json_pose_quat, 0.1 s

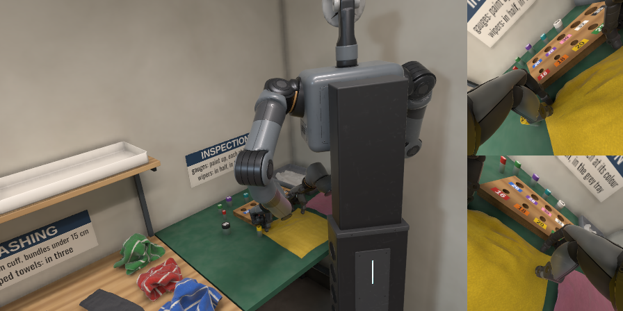R 280 144 17, -1 0 -100, 82 57 -1, 19, tips 17 22 123, 26 70 125, 6 44 75, -13 40 67. L 169 304 16, 0 0 -100, -82 -57 0, 0, tips 17 -32 123, 24 -48 124, 6 -45 63, -14 -43 57. Base. Camera -1007 341 770, 94 4 -34, -1 -99 -13
{"right": {"position": [0.280, 0.144, 0.017], "rotation": [0.005, -0.464, -0.886, 0.004], "gripper": 0.019, "thumb": [0.017, 0.022, 0.123], "index": [0.026, 0.070, 0.125], "middle": [0.006, 0.044, 0.075], "ring": [-0.013, 0.040, 0.067]}, "left": {"position": [0.169, 0.304, 0.016], "rotation": [0.000, 0.887, -0.461, 0.003], "gripper": 0.000, "thumb": [0.017, -0.032, 0.123], "index": [0.024, -0.048, 0.124], "middle": [0.006, -0.045, 0.063], "ring": [-0.014, -0.043, 0.057]}, "base": [0.000, 0.000, 0.000]}

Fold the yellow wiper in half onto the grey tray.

{"right": {"position": [0.280, 0.143, 0.013], "rotation": [0.005, -0.464, -0.886, 0.006], "gripper": 0.018, "index": [0.026, 0.071, 0.125]}, "left": {"position": [0.169, 0.304, 0.015], "rotation": [0.001, 0.887, -0.462, 0.003], "thumb": [0.017, -0.039, 0.121], "index": [0.023, -0.042, 0.121], "ring": [-0.013, -0.043, 0.056]}}
